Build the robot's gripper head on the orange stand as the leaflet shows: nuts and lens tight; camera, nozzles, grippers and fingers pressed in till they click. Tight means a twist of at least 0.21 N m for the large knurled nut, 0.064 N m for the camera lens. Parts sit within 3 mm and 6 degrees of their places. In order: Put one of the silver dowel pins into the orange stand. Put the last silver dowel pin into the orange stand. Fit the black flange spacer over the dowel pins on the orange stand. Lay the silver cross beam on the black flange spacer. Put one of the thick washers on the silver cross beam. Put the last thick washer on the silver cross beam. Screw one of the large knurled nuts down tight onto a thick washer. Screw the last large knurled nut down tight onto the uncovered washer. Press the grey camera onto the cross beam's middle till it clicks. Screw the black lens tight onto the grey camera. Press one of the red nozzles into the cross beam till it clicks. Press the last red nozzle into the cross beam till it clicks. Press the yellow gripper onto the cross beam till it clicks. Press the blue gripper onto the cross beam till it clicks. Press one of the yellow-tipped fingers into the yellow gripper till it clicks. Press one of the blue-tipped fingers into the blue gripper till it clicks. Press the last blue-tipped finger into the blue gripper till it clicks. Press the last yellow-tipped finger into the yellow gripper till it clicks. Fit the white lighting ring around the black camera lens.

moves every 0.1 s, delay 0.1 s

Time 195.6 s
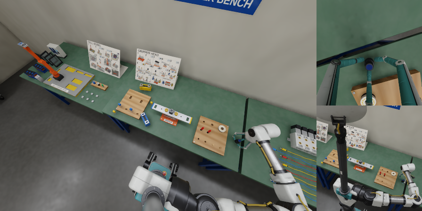C562 R653735299499600500405499469035t500476699i520512699m479512699e637657209

Rt500504500i496497500m504498500
Rt500504500i496497500m504498500
Rt500499500i500499500m501500500
Rt500504499i494497498m506497498
Rt500508497i489494496m511494496
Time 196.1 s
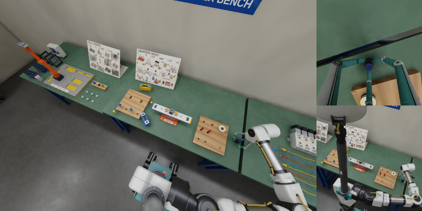C562 R653735299499600500405499469029t500479699i517510700m482511700e637657209

Rt500511497i486492495m514492495
hold
hold
R498490500501499500500
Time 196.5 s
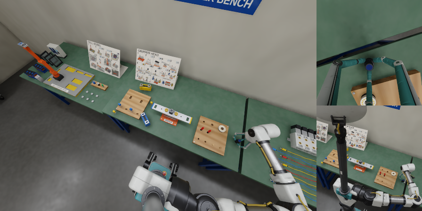C562 R653735299499600500405499469026t500481699i516510699m483510699e637657209

R497482500501498500500m513492495
R493473502500494500500
R488469504500489500500
R479465509500484499500
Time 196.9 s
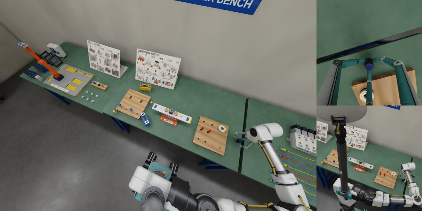C562 R651729300499600500406499465026t500481699i517509699m483510699e637656208

R470465512500481500500
R459465516500478500500
R451467520500476500500e500491521
R442469523499474500500e500491527
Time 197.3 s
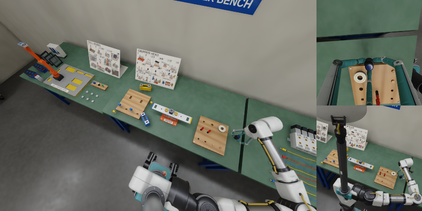C562 R640718304500600500418500443026t500481699i517509699m483510699e637654212

R436470525500472500500i486493495e499491534
R432475526499470500500e498494539
R431476528500469500500e496494542
R429478528500469501500e493494547
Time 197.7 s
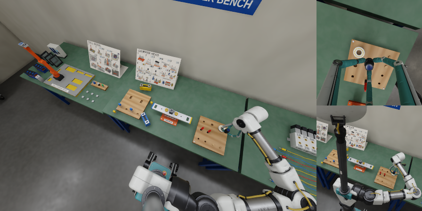C562 R618708314500600500442500418026t500481699i516510699m483510699e637651223

R429480528500470501500e491494548
R429483528500470501500e487494552
R429484528500470500500e484493553
R429485527500470500500e480493554
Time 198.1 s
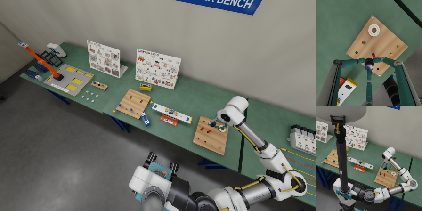C562 R593702324500600500477500403026t500481699i516510699m483510699e633649241

R430487527500470500500e477494553
R432489526500471501500e475488549
R435490525500473501500e473481545
R440491523501475501500e472483541
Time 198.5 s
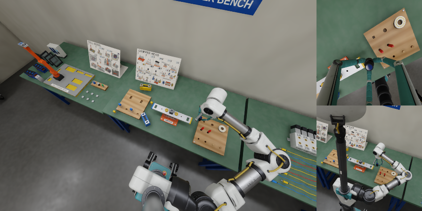C562 R569698333500600499514499401026t500481699i516510699m483510699e625645261

R443492522501476500500e471490539
R447494520501478500500e471495536
R450495519500479500500
R454496518500481501500
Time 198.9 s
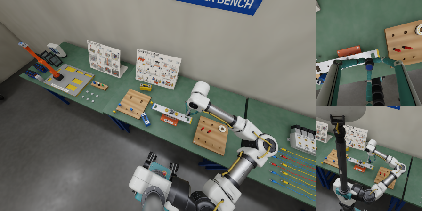C562 R550695341500600500542499409026t500481699i516510699m483510699e614640276

R457496517500482501500
R461497515501484500500
R464497513501485500500
R467498511501487500500
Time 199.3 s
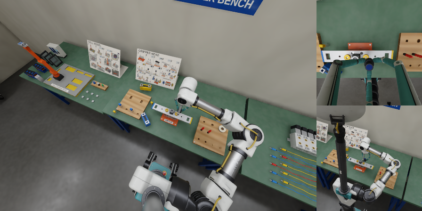C562 R535695347500600499561499421026t500481699i516510699m483510699e604639287

R471499511501489501500
R477502509501491500500e483499512
R482505506500494500500
R489508503500497500500
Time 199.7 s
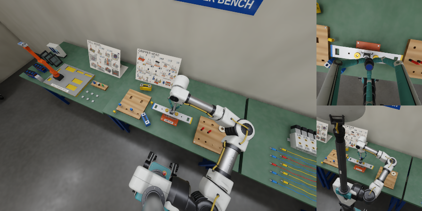C562 R526695351500600500571500429026t500481699i516510699m483510699e596640293

R494510501
R499507500
R499503499
hold
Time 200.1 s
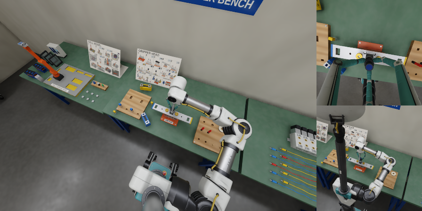C562 R524698352500600499572500431026t500481699i516510699m483510699e594641295

hold
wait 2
R499501499
R499503499
R499504499
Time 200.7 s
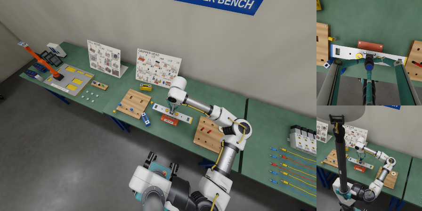C562 R524699352500600500572500431026t500481699i516510699m483510699e594641295

R499503500
R498502500
R498502499i486493495m512491496
R498502499
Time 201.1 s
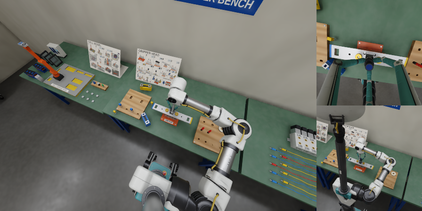C562 R524700352500600500572500431026t500481699i516510699m483510699e595642295

R499502499
hold
R499501499m514493495
hold
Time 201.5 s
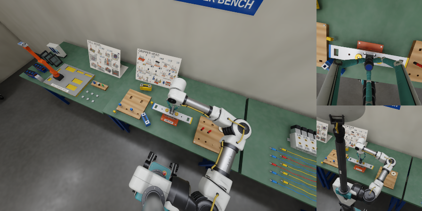C562 R524701352500600500572500431026t500480699i516510699m482509699e595643295

hold
R499499499500524500500t500509497i488493496m513494496
R499499499500549500500e501495499
R499499499500567500500
R499499499500571500500
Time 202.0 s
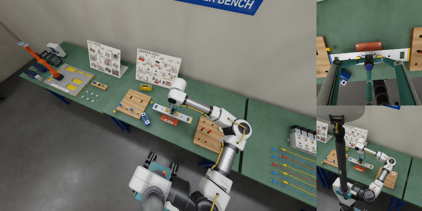C562 R524701351499600500543500410026t500480699i516509699m483510699e595642294

R499499499500572500500i489494496m512493496e501492498
R499499499500573500500
R499499499500573500500t500508498
R498499499500573500500e501491498
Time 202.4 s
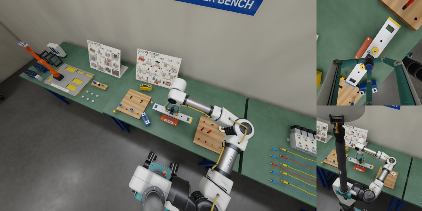C562 R524702351499600500456500410026t500480699i516509699m482510699e595639294

R498499499500572500500
R498499499499572500500
R499499500499572500500e498489499
R499499500500573500500
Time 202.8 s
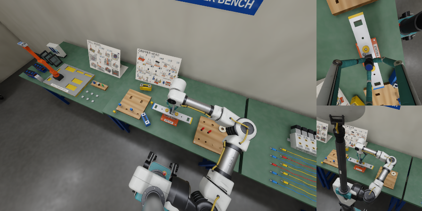C562 R524701351500600500403500478026t500480699i516509699m483510699e595636293

R499499499500573500500
R498499499500573500500e499489498
R499499500500572500500
R499499500500572500500
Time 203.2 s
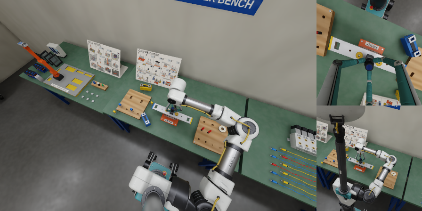C562 R524701351500600500422500563026t500481699i516510699m483510699e595632292

R499499500500572500500e498488498
R499499500500573500500
R499499500500573500500
R499499500500573500500e497486497
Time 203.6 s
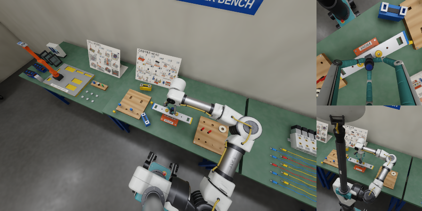C562 R524701351500600500500500600026t500481699i517509699m483510699e593626291

R499499500500572500500
R499499500500572500500i487495496m510492497
R499499500500572500500e496486497
R500499500500572500500
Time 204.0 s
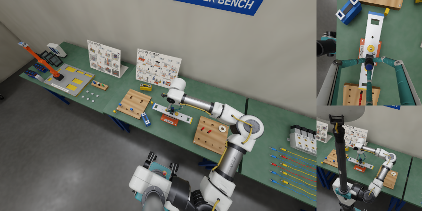C562 R524702352500600500571500571026t500480699i517509699m483510699e593622291

R500499499500573500500e494480495
R499499499500569500500
R499499499500548500500
Ri489494497m512494496
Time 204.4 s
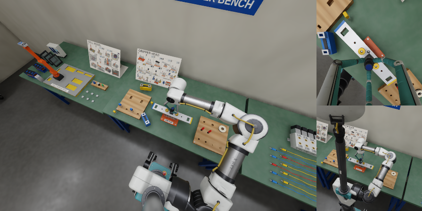C562 R524701352500600499598500481026t500480699i516510699m482509699e590615289

hold
R499499499500501499500
hold
hold
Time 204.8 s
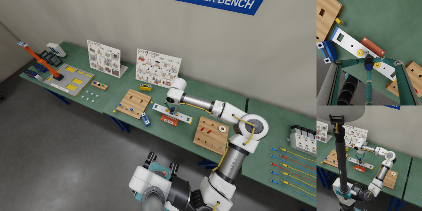C562 R524701351500600499595500470026t500480699i516509699m483509699e590614289

Rt500506498i491496497m508495497
Rt500502499i497499499m503498499
Rt500499500i501500500m499500500
Rt500499500i501501500m499501500
Rt500499500i502501500m499501500
Rt500499500m498501500
R498500499500496500500t500499500i501501500m499501500
R498500499500477500500
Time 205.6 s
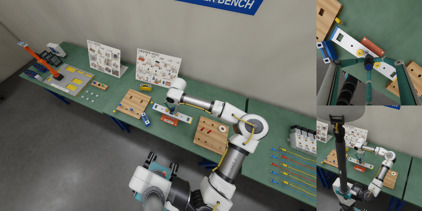C562 R524701351500600499595500470032t500477699i519510699m481510699e589614289

R498499500500455500500i502501500m499501500
R499499500500440500500i502501500e508518503
R499499500500434500500
R499499499500433500500t500499500e506514502
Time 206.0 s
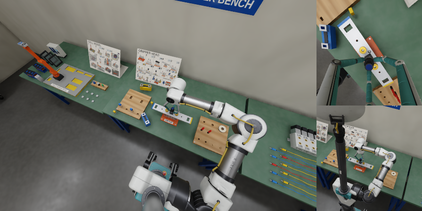C562 R524701352500600500599500513034t500477699i520512699m479512699e591618290

R498499499500433500500
R499499499500433500500t500499501
R498500499500433500500
R499500500500432500500e505515502
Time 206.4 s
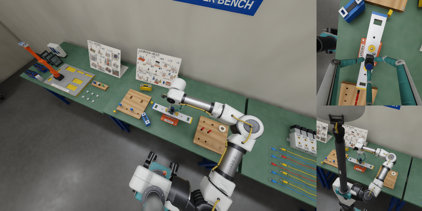C562 R524702352500600500557500582036t500476699i521512699m479512699e593624292

R498499499500432500500
R498498499500432500500
R498499499500433500500e503514502
R499500500500433500500
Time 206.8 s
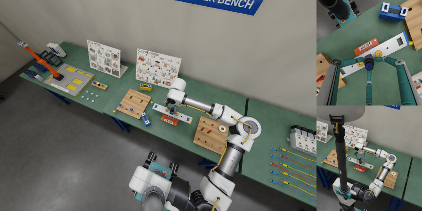C562 R524701351500600500477500597036t500475700i521512699m479512699e594628292

R499499500500433499500
R498500499500433499500e501510502
R498499499500433500500
R499499499500432500500
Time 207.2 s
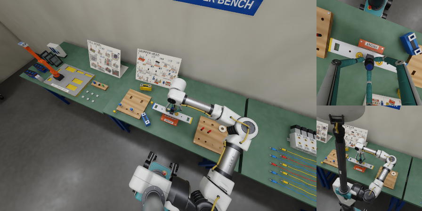C562 R524702352500600500412500548036t500475700i521512699m479512699e595633293

R499499500500432500500e502511501
R499499500501433500500
R498499499500433500500
R498499499500433500500e501510501
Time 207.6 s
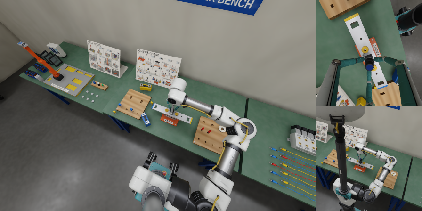C562 R524701351499600500405499467036t500475700i521512699m479512699e595636293

R499499500500432499500
R499499500501432499500
R498499499501433500500e499508502
R499499499500433500500
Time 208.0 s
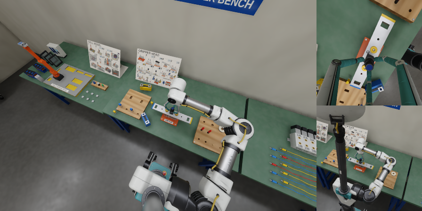C562 R524701352500600500461500408036t500475700i521512699m479512699e595639294

R499499499500433500500
R498500500500432500500e500507501
R498499500500436500500t500504500i498499500m502499500
R499499499500456500500t500506500i496498500m504498500
